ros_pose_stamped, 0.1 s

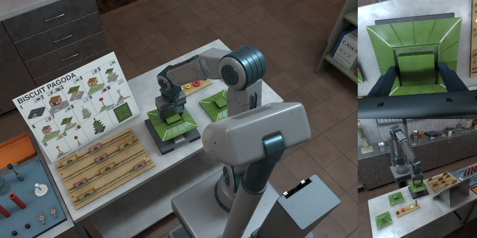R 447 43 109, 0 0 -100, 9 100 0, 76. Base. Camera -240 425 1195, 49 -30 -82, -53 -85 -1
pose: {position: {x: 0.4475, y: 0.0432, z: 0.1085}, orientation: {x: 0.043, y: 0.999, z: -0.002, w: 0.001}}
gripper: {position: 0.0763}
base: {forward: 0.0000, left: 0.0000, turn_left: 0.000}

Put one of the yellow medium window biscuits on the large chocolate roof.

pose: {position: {x: 0.4475, y: 0.0440, z: 0.1139}, orientation: {x: 0.043, y: 0.999, z: -0.003, w: 0.001}}
